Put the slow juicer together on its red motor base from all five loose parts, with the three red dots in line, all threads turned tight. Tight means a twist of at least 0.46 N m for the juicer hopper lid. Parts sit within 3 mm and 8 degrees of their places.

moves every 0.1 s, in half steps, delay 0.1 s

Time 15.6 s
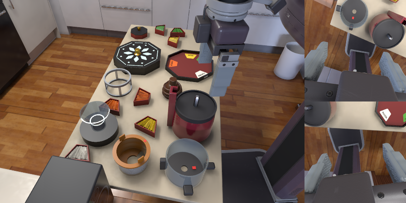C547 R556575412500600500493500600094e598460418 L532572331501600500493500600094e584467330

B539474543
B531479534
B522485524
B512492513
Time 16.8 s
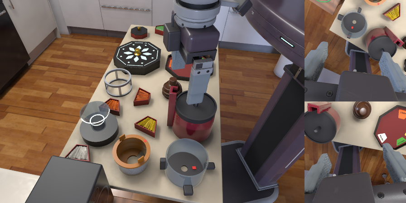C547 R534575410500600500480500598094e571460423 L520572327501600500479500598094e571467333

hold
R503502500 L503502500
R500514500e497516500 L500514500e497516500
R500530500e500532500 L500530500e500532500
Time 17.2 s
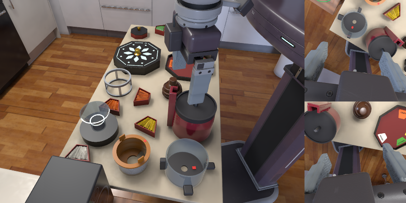C547 R534576410499600500480500598094e571460423 L521572327501600500479500598094e571467333

R501544501e499544499 L501544501e500544500
R503552500e491548497 L503552500e494548500
R503550500e493546499 L503548500e496546499
R503540500e500542500 L503540500e500542500
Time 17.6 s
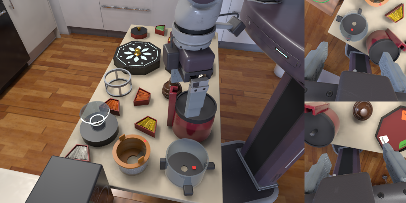C547 R534586410500600500480500598094e570469422 L521583327501600500479500598094e570475333

R503536500e501540501 L503536500e501540501
R503538500e501540501 L503538500e500542500
R501540501e500542500 L501538501e500542500
R501536501e503540503 L501536501e501540501
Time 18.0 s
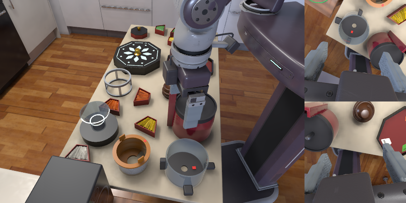C547 R534595410499600500480500598094e570478422 L521591327501600500479500598094e570484333

R501526501e510536504 L501526501e507536501
hold
L503500500
hold
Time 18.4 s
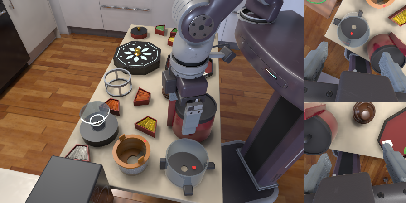C547 R534599410499600500480500598094e572484423 L521596327501600500479500598094e571491333

hold
hold
R500472500500500500472 L503470503500498500460
R494444503 L507446510500494500460
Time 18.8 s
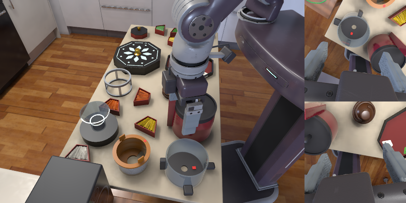C547 R534599410500600500480500598088e571484423 L521595327501600500479500598094e571491333

R473434510 L517462534500488500460
R446444517 L525500555500482500489
R424482523 L520544559500482500500
R413524526 L516578552500486500500
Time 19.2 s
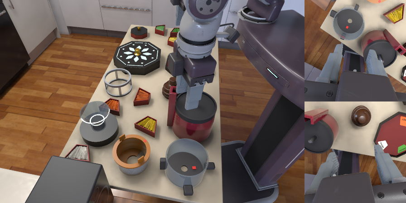C547 R526586413499600500480500598066e576482426 L524591335500600500469500595044e576488337

R414552525 L513596541501488499500
R420562522 L513600532501490501500
R425566522 L514602522501490501500
R428566525 L513604515501490501500
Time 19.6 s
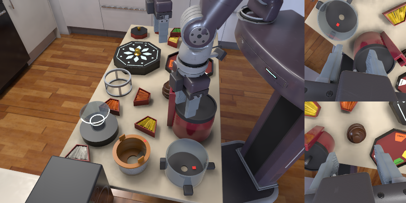C547 R508597418500600500480500598066e558489425 L526611343501600500461501592044e567494341

R428568525 L507604510501492501500
R425568522 L503598506500494503500
R425568522 L501576501500494503500
R427568523 L503550500
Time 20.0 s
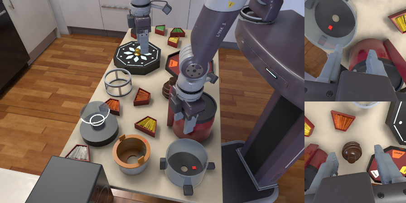C547 R492612423501600500480500598066e541501426 L527632345501600500456501590044e554508343

R428570522 L504524499
R432572520 L504508499500500500500
R435574520 L501500499
R442572516
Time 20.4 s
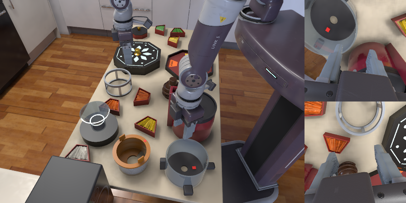C547 R476627427500600500480500598066e527518428 L527637345500600500455500589044e550513344

R462560510499500501500
R483542506
R496522501
hold
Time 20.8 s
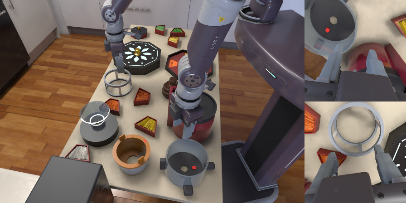C547 R469638429501600499480501598066e520533430 L527637345500600500455500589044e550513344

R503500500501500501500
hold
hold
hold
hold
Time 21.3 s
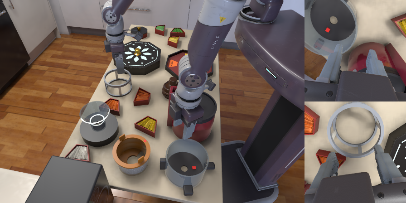C547 R469639430500600500480500598066e520534430 L527637345500600500455500589044e550513344

R504496499 L504498499
hold
R503496497
hold
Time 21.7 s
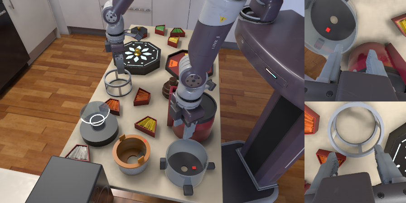C547 R469638429500600500480500598066e520533430 L528637345500600500455500589044e550513344

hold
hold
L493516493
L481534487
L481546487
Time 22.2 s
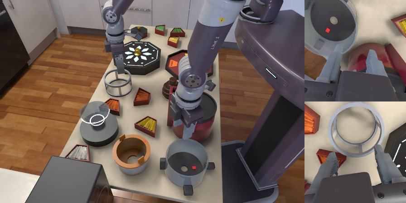C547 R469638429500600500480500598066e520533429 L527638345500600500455500589044e550514343

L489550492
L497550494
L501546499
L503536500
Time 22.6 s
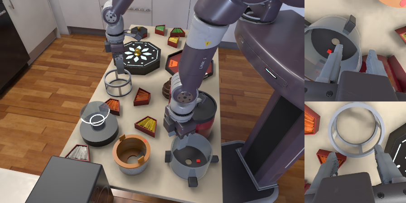C547 R469638429500600500480500598066e520533429 L524649343501600500455500589044e544524342

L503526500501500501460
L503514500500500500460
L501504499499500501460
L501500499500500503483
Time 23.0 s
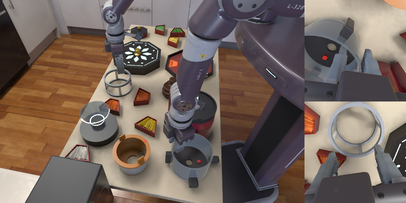C547 R469638429500600500480500598066e520533429 L524655343501600500455500589018e542530342

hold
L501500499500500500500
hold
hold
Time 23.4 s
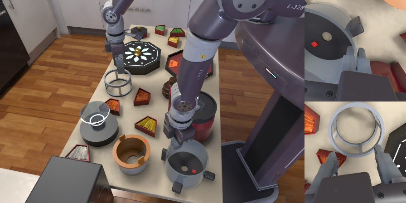C547 R469638429500600500480500598066e520533429 L524655343500600500455500589007e542530342

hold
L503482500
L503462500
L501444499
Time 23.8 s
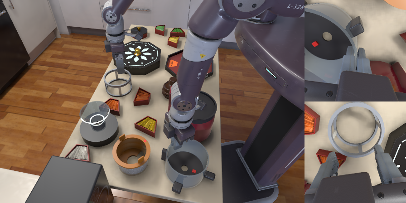C547 R469638429500600500480500598066e520533429 L524654343500600500455500589007e542529342

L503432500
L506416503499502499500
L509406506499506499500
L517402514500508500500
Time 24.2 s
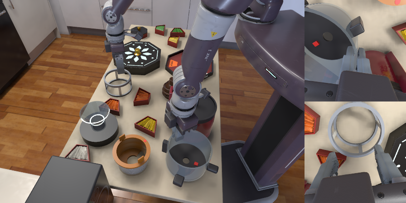C547 R469638429500600500480500598066e520533429 L524638343500600500456500590007e551513342

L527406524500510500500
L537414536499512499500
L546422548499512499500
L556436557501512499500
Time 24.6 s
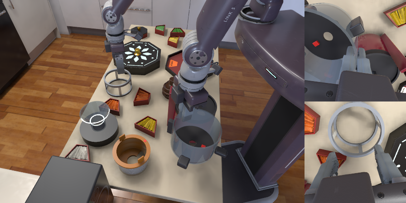C547 R469638429500600500480500598066e520533429 L530619349500600500462500593007e564498346

L561448563501512499500
L566458564501512499500
L563464562500512500500
L550474549499510499500
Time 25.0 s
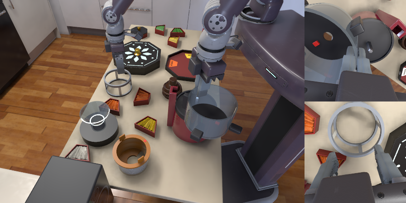C547 R469638429500600500480500598066e520533429 L541610361500600500469500595007e574491351

L533484532500508497500
L517492517501504499500
hold
hold
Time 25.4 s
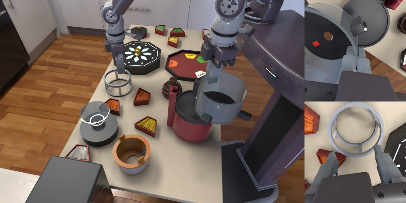C547 R469638429500600500480500598066e520534429 L548606369500600500475500597007e581488354

hold
L487496524497500503500
L474496553496498504500
L464498568496498507500
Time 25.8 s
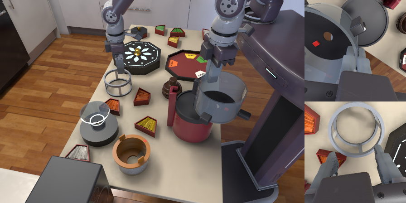C547 R469638429500600500480500598066e520533429 L547606371500600500474500597007e580489355

L462500570499498507500
L472508554
L483520537500500503500
L493538518
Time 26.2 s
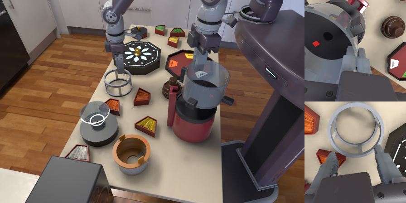C547 R469638429500600500480500598066e520533429 L539607384496600498473501596007e577493363

L499552504
L503550497
L503540497
L503520497
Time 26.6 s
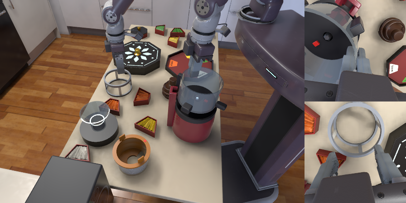C547 R469638429500600500480500598066e520533429 L538617387495600498473501596007e571499368

hold
L503496497
hold
L501498499
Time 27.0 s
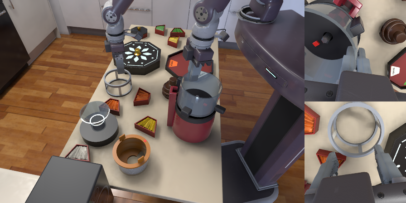C547 R469638429500600500480500598066e520533429 L538620387495600498473501596007e569501369

L501504499
L501510499
L504508499
L508502497499500499500
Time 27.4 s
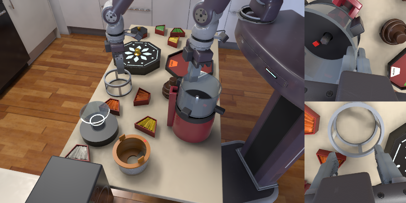C547 R469638429500600500480500598066e520533429 L538621387495600498473500596007e569502370

L506504497
L501508499499500496500
L499508499499500493500
L496506499497498492500
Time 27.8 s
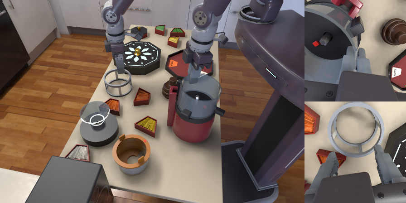C547 R469638429500600500480500598066e520533429 L538623387497600498473501596007e567504370

hold
hold
hold
hold
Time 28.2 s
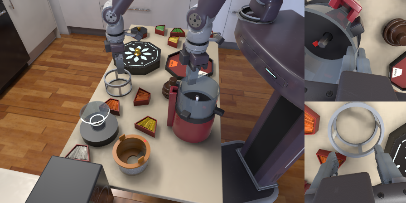C547 R469638429500600500480500598066e520533429 L537624387500600497472503596007e566505370

L501498499
R497508500 L501498499500502500525
R487526502
R482542502 L501498499500500500500
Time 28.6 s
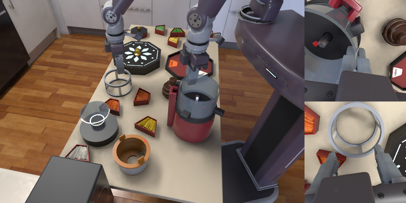C547 R469639429500600500480500598066e520534429 L537624387501600497473503596007e565505370

R479548502 L501498499
R486548500
R496548499
R501540499
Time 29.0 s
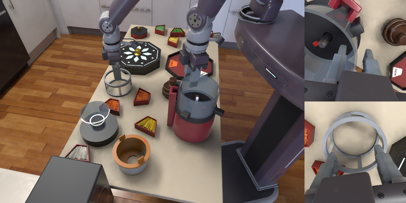C547 R464649430501600500480500598066e517546430 L537624387501600497473503596032e566505370

R501530499
R501518499500500500523
R501508499
hold
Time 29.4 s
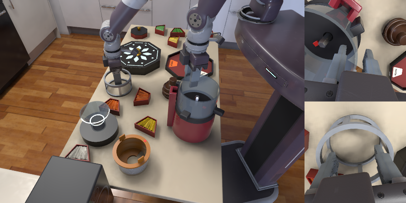C547 R464657430501600500480500598081e516553430 L537624387501600497473503596032e566505370

hold
hold
hold
R503478497 L503480500
R503458497 L503458497
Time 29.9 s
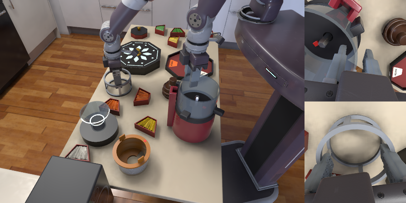C547 R464657430501600500480500598086e516553430 L537624387501600497473503596032e566505370

R501438499 L501436496500502500500
R504426499 L496428487500504500500
R507410496500504500500 L476440462500512500500
R513400490500506500500 L454464435499518499522
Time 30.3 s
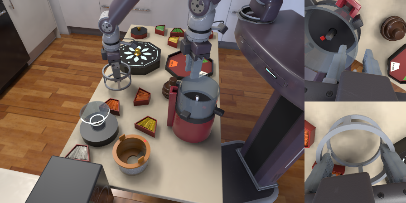C547 R464645430500600500480500598086e517543430 L536612386500600497474503597032e571498366

R524398481500508500500 L441492423499520499500
R537402471501510499500 L437512419500520500500
R552412461501510499500 L437524419499520501500
R565422454499510499500 L440528419499518501500
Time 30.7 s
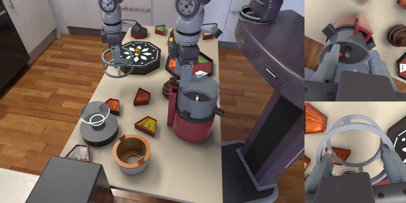C547 R469625426499600500485500599086e524524428 L525609371501600498488502599054e566498357

R573434448499512499500 L441532420499518501500
R577444444500512497500 L441534420499518501500
R581456440500512497500 L438536420499518501500
R583462438501512499500 L438538420499518501500
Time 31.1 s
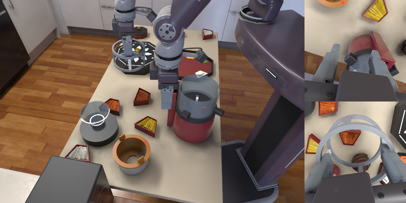C547 R483611416499600500494500600086e535507423 L512616355501600498502502600054e556505349

R587470437501510499500 L440540421499518501500
R588474436500510497500 L441542423499518501500
R590478437499512499500 L446546427500516503500
R587478437499512499500 L450548434501516501500
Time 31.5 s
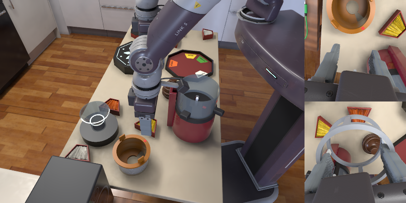C547 R501604403499600501502499600086e548497416 L499624338502600498515502599054e547516339

R587480437500510497500 L466544455503512503500
R587480437500510497500 L483536478503508503500
R590482437499512499500 L494520492
R590484437499512499500
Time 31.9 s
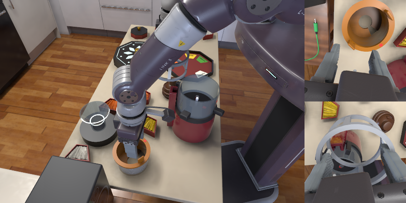C547 R519600389499600501510499600086e560491411 L492634328501600500524500597054e541527332

R589490438499512499500
R581498443499512499500
R559510457500508497500
R532518476500506497500
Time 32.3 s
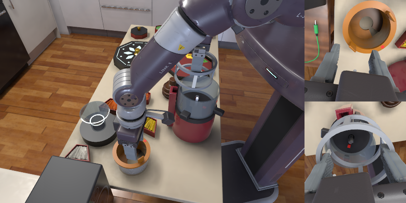C547 R537598376499600500519500598086e571488407 L492634328500600500524500597054e541528332

R515514490
hold
hold
hold
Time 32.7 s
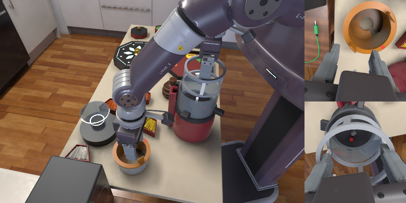C547 R541601373500600500521499598086e571489404 L491635328500600500524500597054e541528332

hold
hold
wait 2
R499506501
R496510499500498500500 L501498501
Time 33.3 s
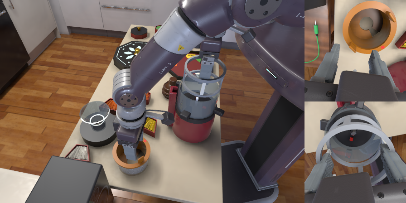C547 R541601373500600500521500598086e571489404 L491635328500600500524500597054e541528332

R496512499
R496510499499498501500
R497512500
R501514501
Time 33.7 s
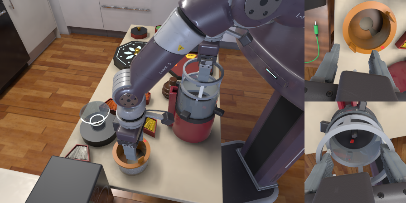C547 R540604373500600500520500598086e569491403 L491635328500600500524500597054e541528332

hold
hold
hold
R501518501 L495510517
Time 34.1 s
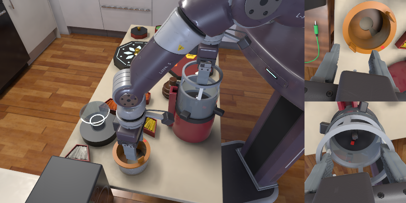C547 R540606373500600500520500598086e568492402 L491635328500600500524500597054e541528332

R501540501 L486522534
R501554501 L483534540
R501556501 L485540535
R501552501 L492546523
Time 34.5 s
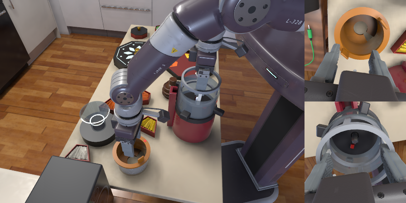C547 R540613373500600500520500598086e564496398 L489639333501600500524500597054e539533336

R503546500 L497550509
R504534501 L501548501
R503520500500500500490 L503544500
R501510501500500500490 L503536500
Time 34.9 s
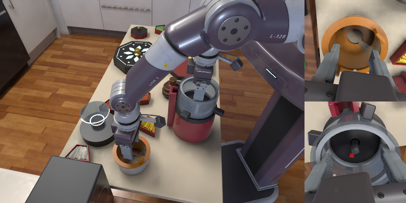C547 R540623373500600500520500598086e560502393 L487650336501600500524500597054e536543337

R501504501500500500490 L501526501500500503523
R501500501500500500494 L501514501
hold
hold
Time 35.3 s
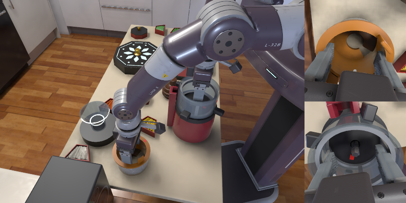C547 R540625373500600500520500598070e559504392 L487655336500600500524500597073e536547337

hold
R501480501 L503486500
R501458501 L503466500
R503436503 L501442501500500500500
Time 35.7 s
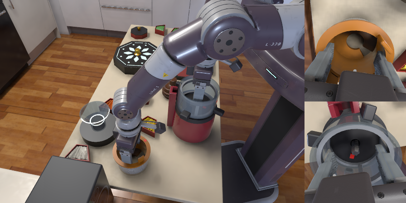C547 R540622373501600500520500598070e560503393 L487654336500600500524500597073e536547337

R501426507 L503430503500502500500
R495434537 L506416503500508500500
R486452568500500500488 L509404506500516500500
R481484591 L514398508499522499500
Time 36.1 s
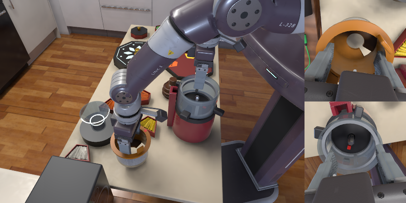C547 R539609378500600500520500598070e566493401 L488638336499600500528500596073e538535337

R478512599e475494540 L523400514499524499500
R480530601e464506534 L534404519499528499500
R481536599e456514536 L543408525500532500500e523452508
R484544596e476510521 L555420532501534499500e550426515
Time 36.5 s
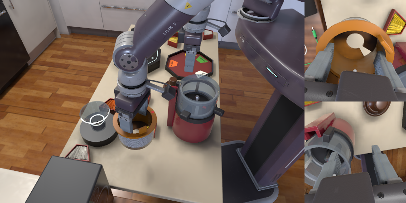C547 R534612398501600499520501598058e562491412 L493618339500600500546501589073e546517339

R482550592501500501500e445532539 L565428536500534500500e527452510
R485564581e459518522 L574440542500536500500e555430521
R488574564e428556528 L580454545499536499500e531464511
R493564538 L580458545499536499500e560448519
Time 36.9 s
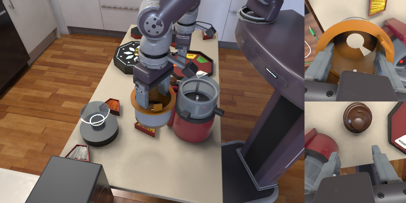C547 R530624416500600499520501598058e552498420 L507604348499600500567500574073e558502343

R499548516 L580466545500536500500e560456516
R503524503 L577474542501536499500e554462516
L572484538501534499500e543474514
L551502528501528499500e523488511
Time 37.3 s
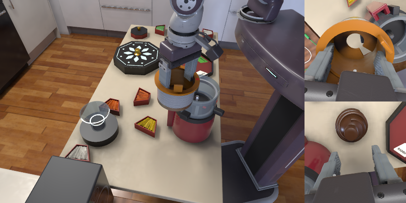C547 R529632419500600500520500598058e542506421 L522598357499600500584501554073e570492347

L528516517500520497500e500502508
L511514506e493506504
L503506500e497502500
Le499500499
